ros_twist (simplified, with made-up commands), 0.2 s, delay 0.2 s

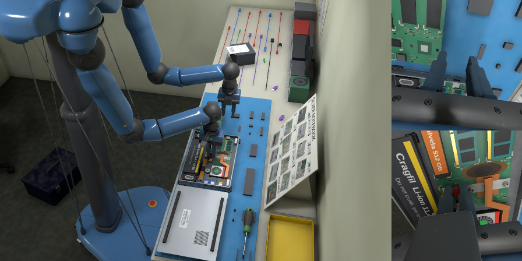R 436 -4 39, 0 0 -100, 100 -1 0, 11. L 477 214 90, 0 0 -100, 100 -1 0, 32. Base. Camera 618 -1194 1259, -15 73 -67, 98 19 -1

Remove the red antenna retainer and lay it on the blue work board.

right_twist: {linear: {x: 0.000, y: 0.000, z: 0.015}, angular: {x: 0.00, y: 0.00, z: 0.00}}
right_gripper: {position: 0.008}
left_twist: {linear: {x: 0.000, y: 0.000, z: 0.000}, angular: {x: 0.00, y: 0.00, z: 0.00}}
left_gripper: {position: 0.032}
cmd_vel: {linear: {x: 0.000, y: 0.000}, angular: {z: 0.00}}
